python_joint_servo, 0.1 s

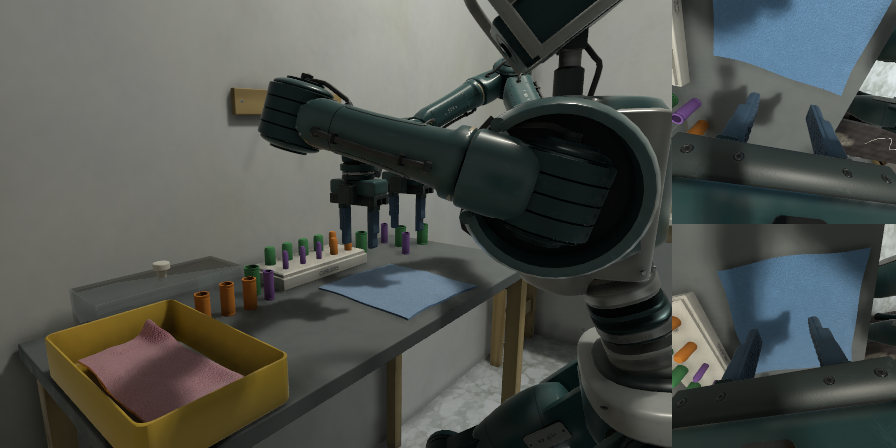R joints -17 127 17 131 -63 65 155, 325 -282 135, 0 1 -100, -95 31 1, 55. L joints 106 -3 -96 87 -73 84 -21, 375 -104 135, -1 0 -100, -95 32 1, 55. Torso joints 288. Base. Camera 70 720 345, 39 -90 -20, -92 -39 -2
right.servo_j([-0.296, 2.223, 0.301, 2.295, -1.105, 1.131, 2.704])
right.gripper.move(0.055)
left.servo_j([1.849, -0.046, -1.674, 1.519, -1.278, 1.472, -0.362])
left.gripper.move(0.055)
torso.move(0.288)
base.move(0.000, 0.000, 0.000)

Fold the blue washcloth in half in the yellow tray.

right.servo_j([-0.298, 2.226, 0.303, 2.295, -1.105, 1.132, 2.705])
left.servo_j([1.849, -0.044, -1.674, 1.521, -1.278, 1.471, -0.361])
base.move(0.000, 0.000, -0.057)
